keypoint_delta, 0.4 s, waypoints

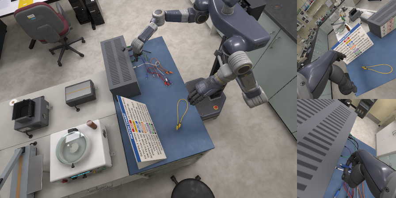R -221 1008 882, -7 97 -21, -17 20 97, 1, tips 18 35 106, 19 56 108, 6 45 62, -10 43 55, -22 42 51. L 167 733 388, 0 100 0, 96 0 27, 96, tips 15 12 123, 21 -106 124, 4 -106 125, -13 -107 122, -28 -104 102. Base. Camera 1994, -11 88 46, 99 12 0

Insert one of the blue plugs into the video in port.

R491500498498501504499499495t501508496i501493496m500499501r500500500l501499500 L500500500 B500500500
